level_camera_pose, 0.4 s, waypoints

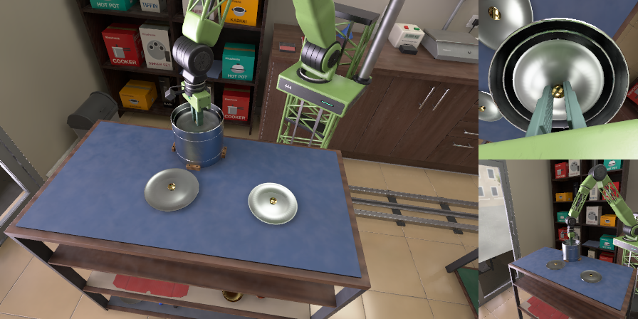R -111 563 703, 0 100 0, -56 0 83, 19. Base. Camera 1610, 4 72 69, 100 -6 0
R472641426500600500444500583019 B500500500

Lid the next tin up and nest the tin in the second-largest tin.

R472641426500600500444500583034
